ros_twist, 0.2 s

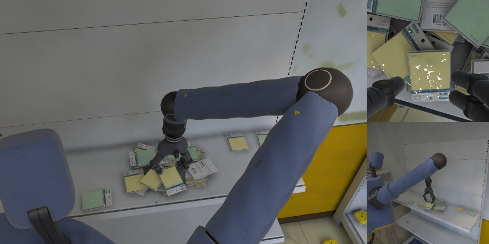R 600 2 100, 2 10 -99, 66 -75 -7, 63, tips 0 -44 177, 15 41 178, -15 42 178. Base. Camera -138 -337 1082, 69 27 -67, 35 -94 -1

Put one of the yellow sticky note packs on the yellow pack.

twist: {linear: {x: 0.010, y: 0.000, z: -0.007}, angular: {x: 0.00, y: -0.03, z: 0.36}}
gripper: {position: 0.063}
thumb: {thumb_x: 0.000, thumb_y: 0.000, thumb_z: 0.000}
index: {index_x: 0.000, index_y: 0.000, index_z: 0.000}
middle: {middle_x: 0.000, middle_y: 0.000, middle_z: 0.000}
cmd_vel: {linear: {x: 0.000, y: 0.000}, angular: {z: 0.00}}
